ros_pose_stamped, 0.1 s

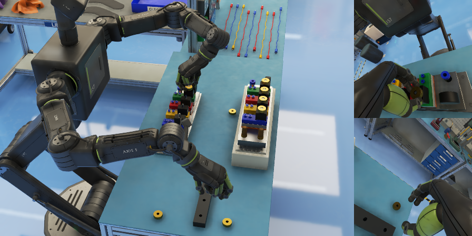R 598 -454 132, 1 0 -100, 100 -1 1, 41, tips 15 19 124, 24 74 125, 6 75 125, -10 40 66, -22 39 59. L 432 80 112, 1 0 -100, 92 40 1, 18, tips 16 -30 124, 25 -63 125, 6 -62 125, -10 -43 56, -22 -42 51. Base. Camera 722 -1368 1122, -18 77 -62, 98 21 -3
right_pose: {position: {x: 0.5978, y: -0.4541, z: 0.1325}, orientation: {x: 0.709, y: 0.705, z: 0.003, w: 0.001}}
right_gripper: {position: 0.0408}
right_thumb: {thumb_x: 0.0148, thumb_y: 0.0186, thumb_z: 0.1239}
right_index: {index_x: 0.0236, index_y: 0.0743, index_z: 0.1251}
right_middle: {middle_x: 0.0058, middle_y: 0.0747, middle_z: 0.1251}
right_ring: {ring_x: -0.0099, ring_y: 0.0397, ring_z: 0.0661}
right_little: {little_x: -0.0216, little_y: 0.0387, little_z: 0.0592}
left_pose: {position: {x: 0.4318, y: 0.0802, z: 0.1118}, orientation: {x: 0.547, y: 0.837, z: 0.003, w: 0.002}}
left_gripper: {position: 0.0177}
left_thumb: {thumb_x: 0.0164, thumb_y: -0.0302, thumb_z: 0.1243}
left_index: {index_x: 0.0245, index_y: -0.0634, index_z: 0.1255}
left_middle: {middle_x: 0.0056, middle_y: -0.0625, middle_z: 0.1248}
left_ring: {ring_x: -0.0098, ring_y: -0.0427, ring_z: 0.0555}
left_little: {little_x: -0.0216, little_y: -0.0419, little_z: 0.0505}
base: {forward: 0.0000, left: 0.0000, turn_left: 0.000}

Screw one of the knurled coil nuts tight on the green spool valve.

right_pose: {position: {x: 0.5978, y: -0.4539, z: 0.1326}, orientation: {x: 0.709, y: 0.705, z: 0.003, w: 0.001}}
right_gripper: {position: 0.0406}
right_thumb: {thumb_x: 0.0149, thumb_y: 0.0188, thumb_z: 0.1239}
right_index: {index_x: 0.0236, index_y: 0.0737, index_z: 0.1251}
right_middle: {middle_x: 0.0056, middle_y: 0.0744, middle_z: 0.1250}
right_ring: {ring_x: -0.0100, ring_y: 0.0397, ring_z: 0.0661}
right_little: {little_x: -0.0214, little_y: 0.0386, little_z: 0.0592}
left_pose: {position: {x: 0.4318, y: 0.0807, z: 0.1118}, orientation: {x: 0.651, y: 0.759, z: 0.009, w: -0.002}}
left_gripper: {position: 0.0032}
left_thumb: {thumb_x: 0.0134, thumb_y: -0.0452, thumb_z: 0.1194}
left_index: {index_x: 0.0225, index_y: -0.0554, index_z: 0.1225}
left_middle: {middle_x: 0.0063, middle_y: -0.0572, middle_z: 0.1226}
left_ring: {ring_x: -0.0099, ring_y: -0.0429, ring_z: 0.0554}
left_little: {little_x: -0.0212, little_y: -0.0411, little_z: 0.0512}
base: {forward: -0.0001, left: 0.0002, turn_left: 0.000}
